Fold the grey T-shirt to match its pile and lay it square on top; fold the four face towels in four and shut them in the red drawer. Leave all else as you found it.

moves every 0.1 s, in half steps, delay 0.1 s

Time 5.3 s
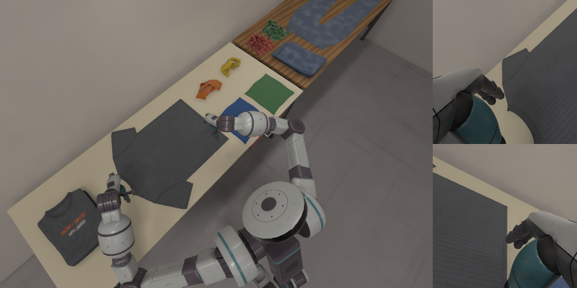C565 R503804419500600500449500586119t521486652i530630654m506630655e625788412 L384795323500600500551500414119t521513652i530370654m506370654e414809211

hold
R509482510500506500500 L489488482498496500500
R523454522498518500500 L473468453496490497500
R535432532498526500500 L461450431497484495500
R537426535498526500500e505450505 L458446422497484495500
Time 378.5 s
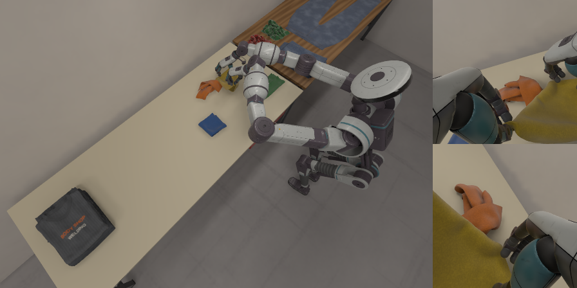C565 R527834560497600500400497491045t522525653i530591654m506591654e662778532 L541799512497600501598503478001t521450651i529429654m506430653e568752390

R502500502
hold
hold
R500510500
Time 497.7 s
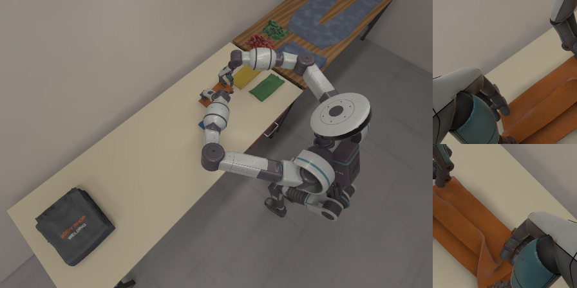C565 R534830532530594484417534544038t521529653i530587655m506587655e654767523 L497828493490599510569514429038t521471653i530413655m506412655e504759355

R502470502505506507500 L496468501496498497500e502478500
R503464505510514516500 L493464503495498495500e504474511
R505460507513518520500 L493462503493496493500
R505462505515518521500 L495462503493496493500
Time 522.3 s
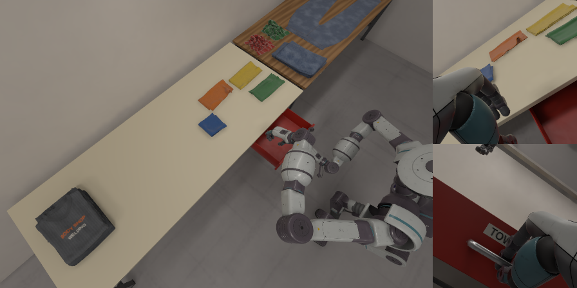C565 R669878415439557555458418539000t522551652i531563654m506559651e788824451 L602799398500600501573501432036t522469652i529414654m506410654e589742268

Rt504529487m500493496 L500500500
hold
R507500495
R514500490
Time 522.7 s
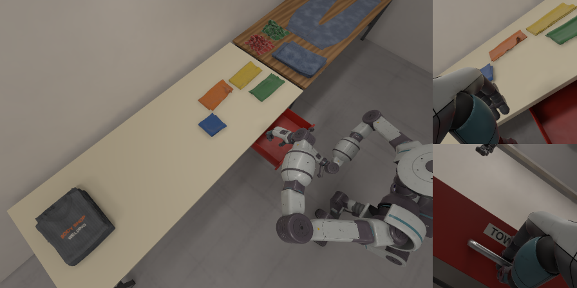C565 R669878415439557555458418539000t521551652i529563654m505558651e788824451 L602799398500600500573500432044t521474653i530410654m506410654e589742268

R518500487m502492495
R518500487
hold
Rt505530486m500496498
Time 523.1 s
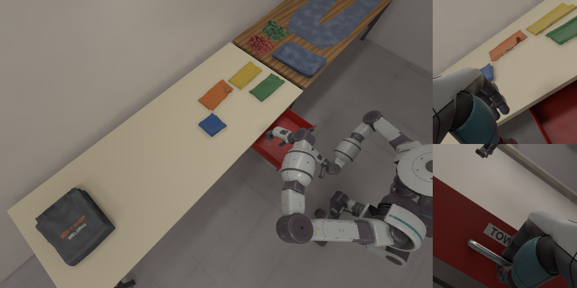C565 R672878413439557555458418539000t522551652i529564654m507558651e789825450 L602799398500600500573500432044t521474653i530410654m506410654e589742268

R502500500t504531485
hold
Rt504531486
R507500495
R514500490
R516500487e504500499
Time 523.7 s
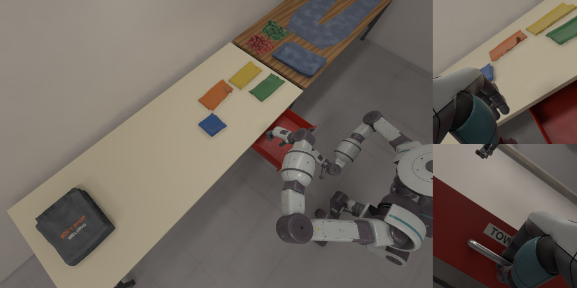C565 R673878412439557555458418539000t522552652i529564655m507559651e790825450 L602799398500600500573500432044t521474653i530410654m506410654e589742268

R516500487i499477489e502500500
R512500492
hold
hold
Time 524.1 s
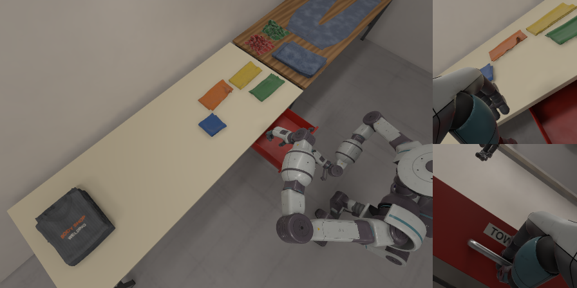C565 R675878410439557555458418539000t522552652i530564655m507559651e790826450 L602799398500600500573500432044t521474653i530410654m506410654e589742268

hold
R509500495t504531485
R514500490
R519500485
R516500487
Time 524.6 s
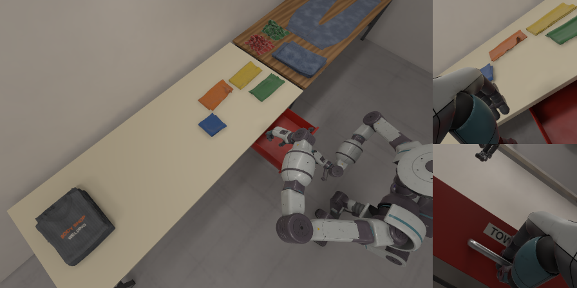C565 R676878409439557555458418539000t522552652i530564655m507559651e791826449 L602799398500600500573500432044t521474653i530410654m506410654e589742268

R512500492
hold
hold
hold
R509500495
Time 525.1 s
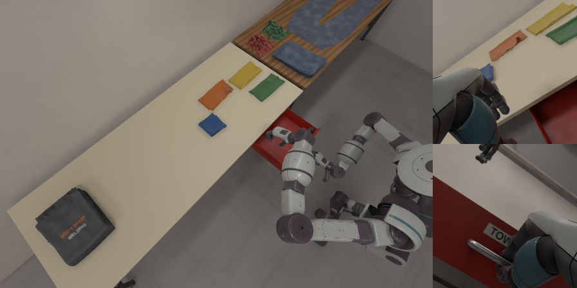C565 R678878407439557555458418539000t522552652i530564655m507559651e792827449 L602799398500600500573500432044t521474653i530410654m506410654e589742268

R514500490
R519500485e502500498
R516500487
R512500492
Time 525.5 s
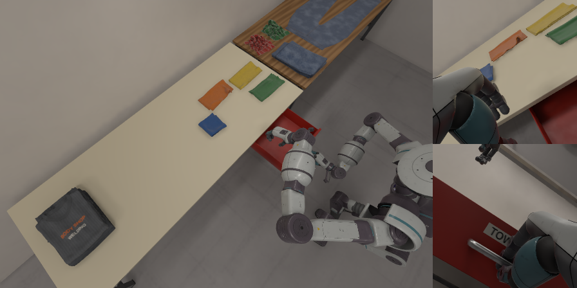C565 R680878406439557555458418539000t522552652i530564655m507559651e792828448 L602799398500600500573500432044t521474653i530410654m506410654e589742268

hold
hold
hold
R509500495
R514500490i498477490
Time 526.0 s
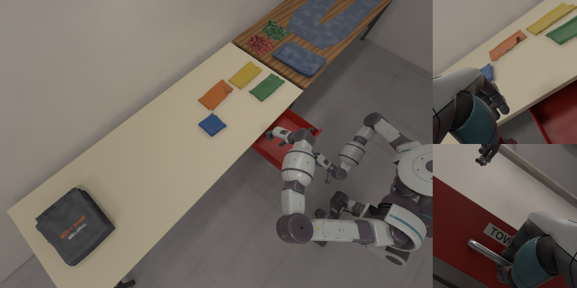C565 R681878405439557555458418539000t522552652i530564655m507559651e792828448 L602799398500600500573500432044t521474653i530410654m506410654e589742268

R519500485
R516500487502500498500
R512500492t504531485i497476489
hold
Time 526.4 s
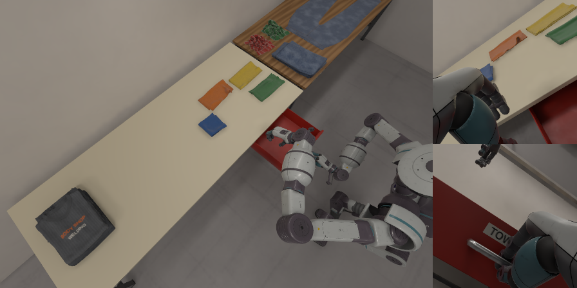C565 R684878402440557555458418539000t522552652i532564655m507559651e794829447 L602799398500600500573500432044t521474653i530410654m506410654e589742268

hold
hold
R509500495
R514500488e517508493
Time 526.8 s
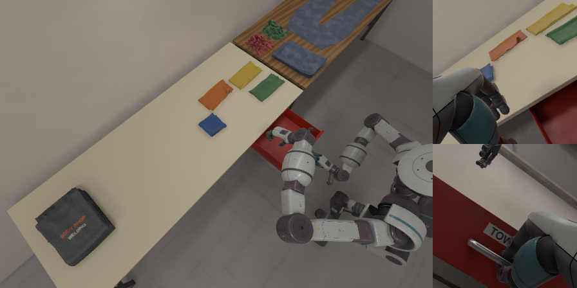C565 R684878402440557556458418539000t522552652i530565655m507559651e794829447 L602799398500600500573500432044t521474653i530410654m506410654e589742268

R519500485e526514488
R518500487e526514488
Re517508493
R512500492
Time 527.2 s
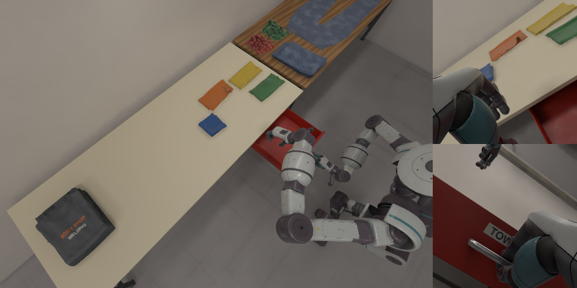C565 R686878400440557556458418539000t522553652i530566655m507560652e797831445 L602799398500600500573500432044t521474653i530410654m506410654e589742268

R512500492
hold
R511500494t503523490i499480492m500496498
R504500499t501508497i500493497m500498499
R497502506t500499500i499500500m500501500
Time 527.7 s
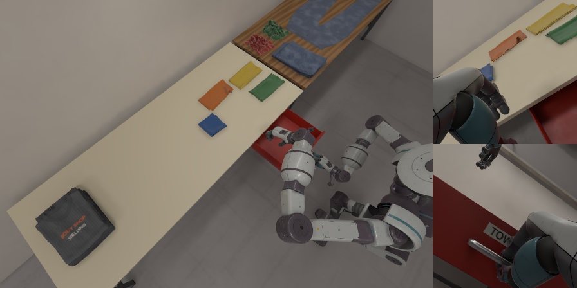C565 R686878400440557556458418539000t522553652i531566656m507560652e798832445 L602799398500600500573500432044t521474653i530410654m506410654e589742268

R495502505i498500500
Rt499499500i499501500
Rm500502500
Rt499497499i499503499m500504500
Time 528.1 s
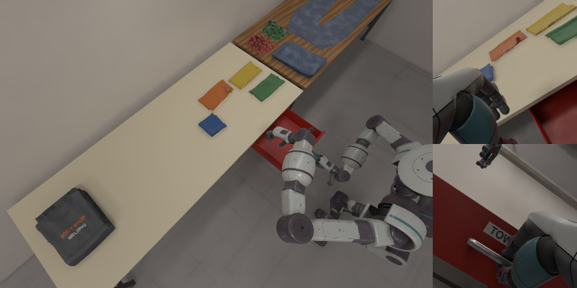C565 R686878401440557556458418539000t523551652i530567656m507560651e798831445 L602799398500600500573500432044t521474653i530410654m506410654e589742268

Rt499493500i500510500m500510501
Rt499489501i500510500m500511502
Rt500486502i500511500m499515503
Rt500486501i500509499m499515502
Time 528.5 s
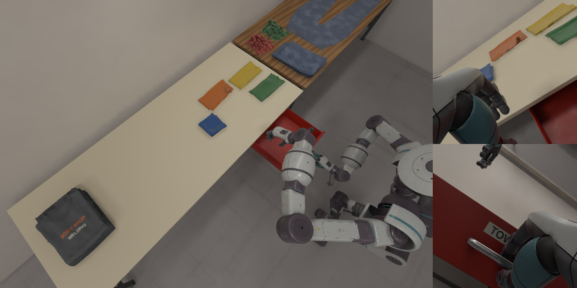C565 R685878401440557556458418539007t521544652i530575655m507569652e798831445 L602799398500600500573500432044t521474653i530410654m506410654e589742268

Rt500487500i500512499m499514501
Rt500490500i500514500m500515501
Rt500495500i500511500m500513501
Ri500508500m500510501
